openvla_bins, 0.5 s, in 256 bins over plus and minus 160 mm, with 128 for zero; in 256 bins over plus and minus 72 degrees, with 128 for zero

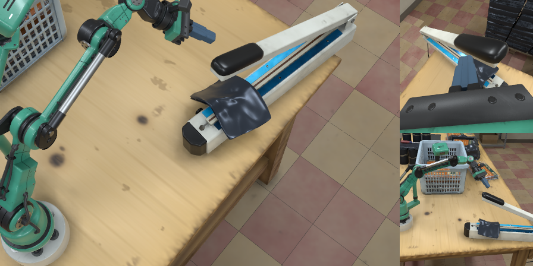R 18 -196 1122, 81 28 51, -4 90 -43, 0. Camera 1244, -1 -43 -91

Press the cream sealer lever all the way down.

172 142 123 128 115 105 0
